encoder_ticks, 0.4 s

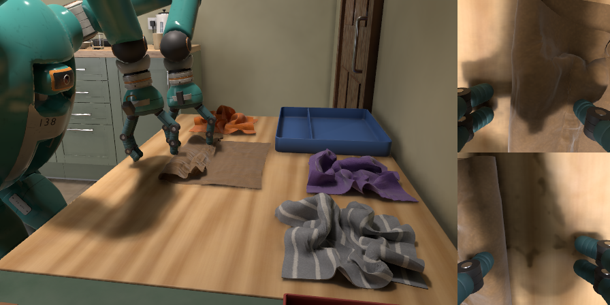R joints 142 48 -117 127 86 -54 -75, 409 -62 38, 16 1 -99, -99 -1 -16, 71, tips 0 -45 146, 12 44 147, -12 44 147. L joints 135 47 -113 113 92 -56 -89, 467 55 28, 14 0 -99, 99 0 14, 71, tips 0 44 146, 12 -43 147, -12 -44 147. Torso joints 367. Base. Camera 710 -861 318, -15 93 -32, 99 16 -1
3658,2591,722,3489,3025,1437,1195,71,0,-45,146,12,44,147,-12,44,147,3588,2585,766,3334,3092,1406,1033,71,0,44,146,12,-43,147,-12,-44,147,367,0,0,2048

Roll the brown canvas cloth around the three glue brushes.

3646,2586,721,3477,3029,1441,1184,71,0,-45,146,12,44,147,-12,44,147,3579,2579,766,3292,3148,1404,970,71,0,44,146,12,-43,147,-12,-44,147,367,0,0,2048
